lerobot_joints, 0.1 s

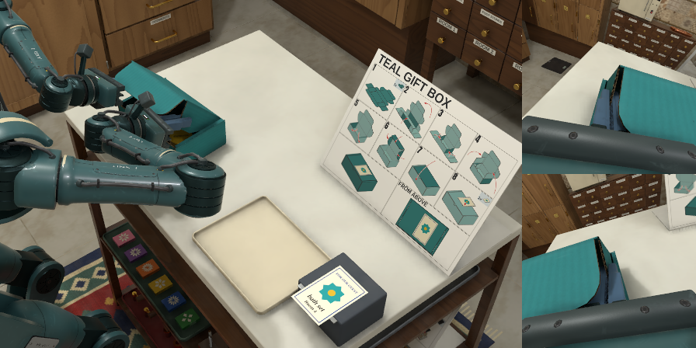R joints 73 38 -103 129 -3 -94 105, 482 -125 118, 93 -6 -36, -9 -99 -5, 2. L joints 75 27 -104 123 0 -96 106, 490 62 119, 94 1 -35, 3 -100 5, 2. Torso joints 354. Base. Camera -211 -1088 1108, 49 52 -70, 72 -70 -1
{"right_j1.pos": 73.2, "right_j2.pos": 38.5, "right_j3.pos": -103.4, "right_j4.pos": 129.1, "right_j5.pos": -3.4, "right_j6.pos": -94.2, "right_j7.pos": 104.9, "right_grip.pos": 2, "left_j1.pos": 75.5, "left_j2.pos": 27.0, "left_j3.pos": -104.4, "left_j4.pos": 122.6, "left_j5.pos": -0.3, "left_j6.pos": -95.7, "left_j7.pos": 106.1, "left_grip.pos": 2, "t1.pos": 353.6, "forward.pos": 0.0, "left.pos": 0.0, "turn_left.pos": 0.0}

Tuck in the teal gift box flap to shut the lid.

{"right_j1.pos": 70.9, "right_j2.pos": 37.7, "right_j3.pos": -110.3, "right_j4.pos": 127.4, "right_j5.pos": -16.7, "right_j6.pos": -95.2, "right_j7.pos": 107.8, "right_grip.pos": 0, "left_j1.pos": 72.8, "left_j2.pos": 25.7, "left_j3.pos": -111.4, "left_j4.pos": 120.6, "left_j5.pos": -13.0, "left_j6.pos": -97.6, "left_j7.pos": 109.1, "left_grip.pos": 0, "t1.pos": 352.1, "forward.pos": 0.0, "left.pos": 0.0, "turn_left.pos": 0.0}
